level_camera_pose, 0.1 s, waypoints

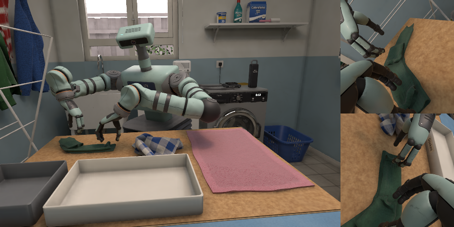R -385 260 793, -24 96 15, 77 29 -56, 44, tips 12 11 105, 18 68 105, 4 68 106. L -244 297 770, -5 100 -1, 100 5 4, 45, tips 13 -11 104, 18 -68 106, 3 -68 105. Base. Camera 1161, -1 25 97, 100 2 0
R404565448476596515577529444044t500500500i500500500m500500500 L439574443495600499600505504045t500500500i500500500m500500500 B500500500

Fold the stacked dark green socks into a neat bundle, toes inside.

R394568458489599509571514431044t500499500i500501500 L439574443496600499600504505045i500499500 B501500500
